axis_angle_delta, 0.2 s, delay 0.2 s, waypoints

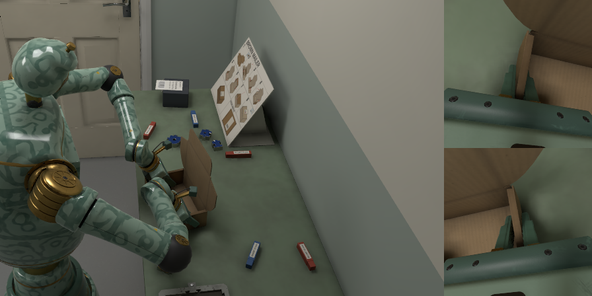R 474 -112 31, 61 0 -79, -1 -100 -1, 15. L 473 100 20, 58 -1 -82, -1 -100 0, 9. Base. Camera 4 -1158 1245, 36 70 -62, 91 -41 8

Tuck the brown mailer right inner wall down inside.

right position: 0.2 -0.4 -0.5; rotation: -0.81 0.47 -0.35 1.0; gripper: 0.9
left position: 0.3 0.1 -1.2; rotation: 0.28 -0.96 0.00 2.2; gripper: 0.8
base: 0.0 0.0 -0.1
